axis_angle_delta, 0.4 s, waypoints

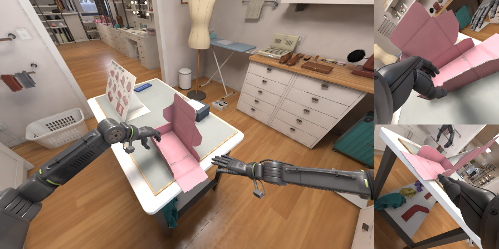R 434 -181 819, 15 20 -97, 57 78 25, 24, tips 47 87 62, 23 120 81, 3 129 86, -15 122 82, -33 103 71. L 528 152 923, 10 -12 -99, -68 71 -16, 41, tips 13 -13 105, 18 -66 105, 3 -66 105, -11 -67 102, -23 -68 92. Base. Head 0 43. Camera 136 -1 1402, 74 0 -68, 0 -100 0

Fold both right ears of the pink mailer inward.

right position: 1.4 0.9 -1.3; rotation: 0.10 -0.34 0.94 0.9; gripper: 2.5; thumb: -0.1 0.1 0.0; index: 0.0 0.0 0.1; middle: 0.0 -0.1 0.0; ring: 0.0 0.1 -0.2
left position: 7.5 -3.9 -4.8; rotation: 0.53 0.19 0.83 2.0; gripper: 4.1; thumb: 0.0 0.0 0.0; index: 0.0 0.0 0.0; middle: 0.0 0.0 0.0; ring: 0.0 0.0 0.0; little: 0.0 0.1 0.0
base: 0.0 0.0 0.0
